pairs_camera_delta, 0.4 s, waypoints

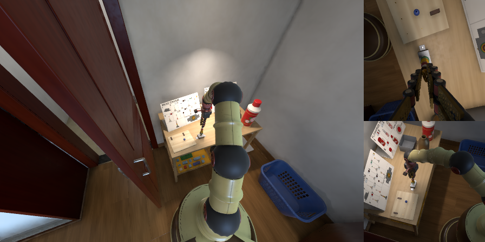R 187 30 1070, 0 68 73, -12 -73 67, 11. Camera 1002, 0 -68 -74

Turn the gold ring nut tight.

position x=+0 y=+0 z=+0 rotation rx=+0.0 ry=+19.8 rz=+21.0 grip=-11
